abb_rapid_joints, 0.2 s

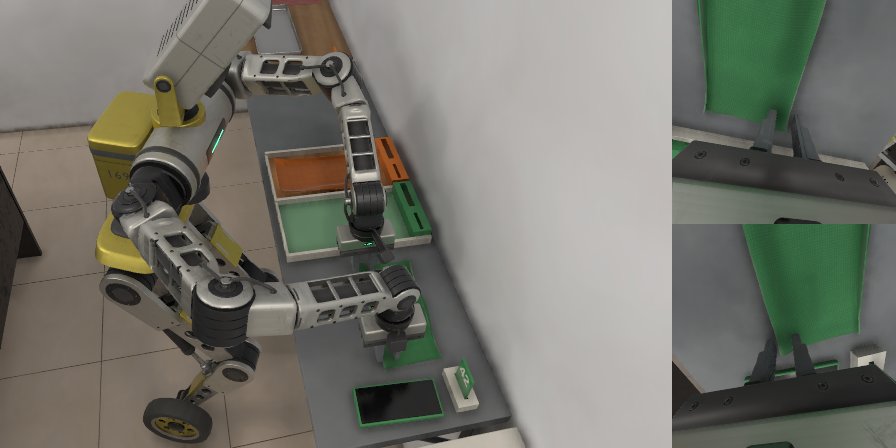R joints 108 47 -118 85 -77 74 -77, 515 -289 874, 5 1 -100, 94 34 5, 22. L joints 108 -9 -115 72 -67 72 3, 443 -92 874, 5 2 -100, -94 -35 -5, 22. Torso joints 333. Base. Camera 453 -880 1845, -7 68 -73, 99 16 6
T_ROB_R: MoveAbsJ [107.6,47.2,-117.6,84.5,-77.3,74.2,-76.8], vmax, fine, tool0;
T_ROB_R: g_MoveTo 22.4;
T_ROB_L: MoveAbsJ [107.7,-8.5,-114.6,71.8,-66.7,71.6,3.3], vmax, fine, tool0;
T_ROB_L: g_MoveTo 22.3;
Set_torso [332.8];
Set_base [0.0,0.0,0.0];

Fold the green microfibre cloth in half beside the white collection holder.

T_ROB_R: MoveAbsJ [106.1,47.1,-117.9,84.4,-78.0,72.7,-76.7], vmax, fine, tool0;
T_ROB_L: MoveAbsJ [106.3,-9.0,-115.4,71.4,-67.6,70.4,3.5], vmax, fine, tool0;
